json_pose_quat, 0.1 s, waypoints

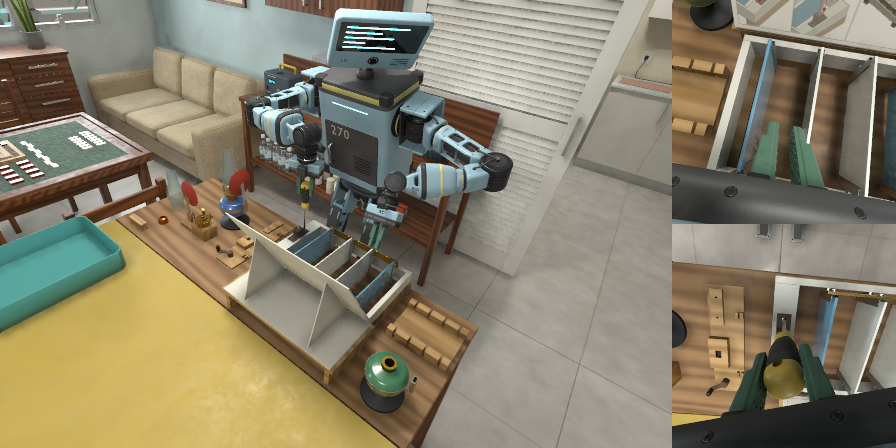R 418 59 255, 0 0 -100, -33 95 0, 32. L 418 362 188, 53 11 -84, 1 -99 -13, 13. Base. Camera 1250 805 942, -65 -47 -59, -63 78 7
{"right": {"position": [0.418, 0.059, 0.255], "rotation": [0.001, -0.165, 0.986, 0.000], "gripper": 0.032}, "left": {"position": [0.418, 0.362, 0.188], "rotation": [0.062, -0.959, 0.013, -0.275], "gripper": 0.013}, "base": [0.000, 0.000, 0.000]}

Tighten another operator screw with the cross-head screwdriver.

{"right": {"position": [0.418, 0.059, 0.253], "rotation": [0.001, -0.028, 1.000, -0.001], "gripper": 0.000}}
